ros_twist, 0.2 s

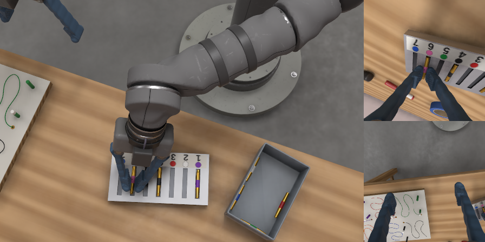R 556 -341 974, 0 0 -100, -8 100 0, 124. L 751 -87 839, 48 -3 -88, -30 93 -20, 6. Camera 817 35 1618, -27 -10 -96, -37 93 1

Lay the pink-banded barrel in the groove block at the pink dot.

right_twist: {linear: {x: 0.000, y: 0.000, z: 0.000}, angular: {x: 0.00, y: 0.00, z: 0.00}}
right_gripper: {position: 0.124}
left_twist: {linear: {x: 0.000, y: 0.000, z: 0.000}, angular: {x: 0.00, y: 0.00, z: 0.00}}
left_gripper: {position: 0.014}
